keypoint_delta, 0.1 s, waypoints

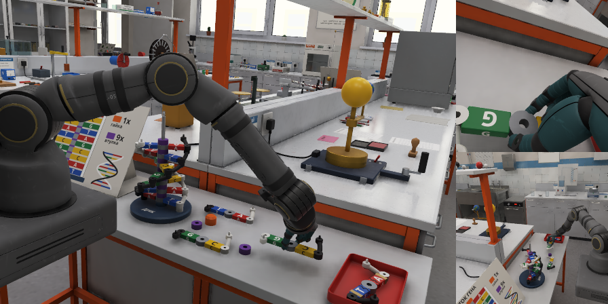R 181 440 817, -24 91 35, 82 0 57, 15, tips 13 19 104, 13 57 105, 6 37 60. Base. Camera 487, 2 27 96, 100 -7 0

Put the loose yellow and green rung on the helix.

R491448509511500508487500492t500505499i500495499m500500498 B500500500
